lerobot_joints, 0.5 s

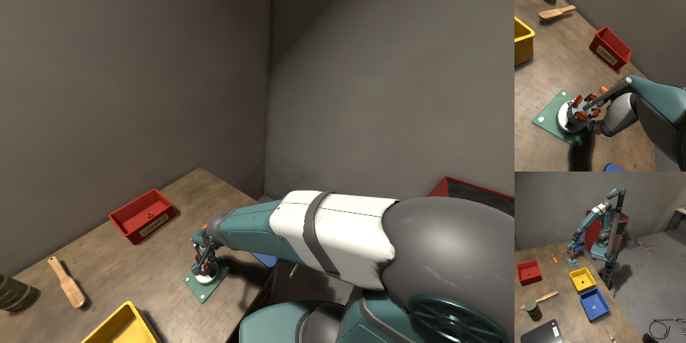R joints -48 -4 138 15 6, 304 302 1022, -12 -4 -99, 72 68 -11, 20, tips 15 22 124, 15 71 125, 7 44 74. Torso joints 635. Base. Camera 25 165 1597, 77 -8 -64, -10 -99 0
{"j1.pos": -48.3, "j2.pos": -3.8, "j3.pos": 137.8, "j4.pos": 15.2, "j5.pos": 6.1, "grip.pos": 21, "thumb_x.pos": 15.1, "thumb_y.pos": 22.5, "thumb_z.pos": 124.0, "index_x.pos": 15.4, "index_y.pos": 71.1, "index_z.pos": 125.2, "middle_x.pos": 6.6, "middle_y.pos": 44.0, "middle_z.pos": 74.5, "t1.pos": 634.9, "forward.pos": 0.0, "left.pos": 0.0, "turn_left.pos": 0.0}

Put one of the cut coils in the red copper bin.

{"j1.pos": -48.4, "j2.pos": -3.7, "j3.pos": 137.8, "j4.pos": 15.1, "j5.pos": 6.2, "grip.pos": 14, "thumb_x.pos": 15.1, "thumb_y.pos": 26.5, "thumb_z.pos": 124.0, "index_x.pos": 15.4, "index_y.pos": 67.1, "index_z.pos": 125.2, "middle_x.pos": 6.6, "middle_y.pos": 44.0, "middle_z.pos": 74.6, "t1.pos": 634.9, "forward.pos": 0.0, "left.pos": 0.0, "turn_left.pos": 0.0}
